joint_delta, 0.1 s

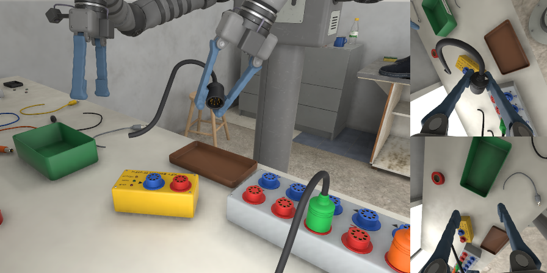R joints 67 26 -50 80 100 -124 -37, 673 -173 178, 23 8 -97, -84 -48 -24, 95. L joints 102 39 -108 103 105 -61 129, 599 93 180, 31 -33 -89, -67 60 -45, 24. Camera 1043 392 364, -74 -52 -43, -58 82 0

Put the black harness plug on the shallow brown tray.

R502502500498505496501500 L514479482528467466465476
